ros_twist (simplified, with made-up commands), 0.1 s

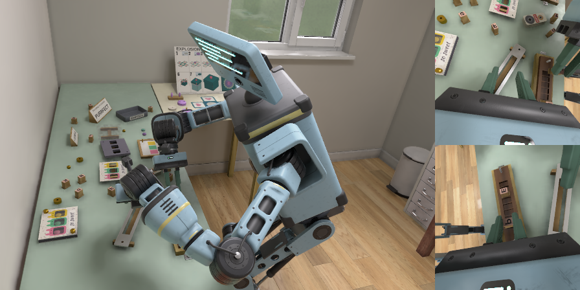R 397 143 94, -18 60 -78, 98 21 -6, 21. L 521 214 109, 13 -63 -77, -98 -21 0, 38. Base. Camera 410 1089 803, -13 -86 -48, -99 10 10

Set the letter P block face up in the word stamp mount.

right_twist: {linear: {x: -0.013, y: -0.015, z: -0.040}, angular: {x: 0.00, y: 0.00, z: 0.00}}
right_gripper: {position: 0.015}
left_twist: {linear: {x: 0.000, y: 0.000, z: 0.000}, angular: {x: 0.00, y: 0.00, z: 0.00}}
left_gripper: {position: 0.038}
cmd_vel: {linear: {x: 0.000, y: 0.000}, angular: {z: 0.00}}
